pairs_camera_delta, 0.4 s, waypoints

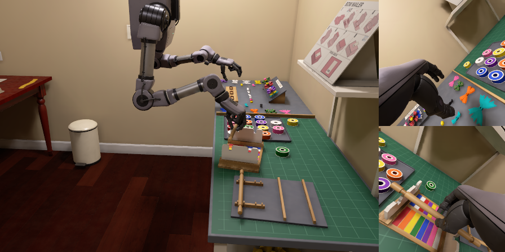R 201 5 1398, 1 92 39, 96 10 -26, 9, tips 15 34 124, 21 58 125, 5 58 125, -12 43 56, -28 40 51. L 263 -299 1946, 42 85 31, -85 25 46, 73, tips 15 -3 125, 24 -90 126, 5 -91 125, -11 -40 66, -27 -38 59. Base. Camera 670, 0 -93 -38

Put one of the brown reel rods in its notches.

R: position x=-1 y=+17 z=+15 rotation rx=+0.4 ry=-0.2 rz=+0.2 grip=-9 thumb thumb_x=+2 thumb_y=+20 thumb_z=-7 index index_x=-1 index_y=-9 index_z=-4 middle middle_x=+0 middle_y=-11 middle_z=-5 ring ring_x=+0 ring_y=+0 ring_z=+0 little little_x=+0 little_y=-1 little_z=+0 | L: position x=+0 y=+1 z=-1 rotation rx=-0.2 ry=+0.1 rz=+0.1 grip=+1 thumb thumb_x=+0 thumb_y=+0 thumb_z=+0 index index_x=+0 index_y=+0 index_z=+0 middle middle_x=+0 middle_y=+0 middle_z=+0 ring ring_x=+0 ring_y=+0 ring_z=-1 little little_x=+0 little_y=+0 little_z=+0 | base forward=+0 left=+0 turn_left=+0.0
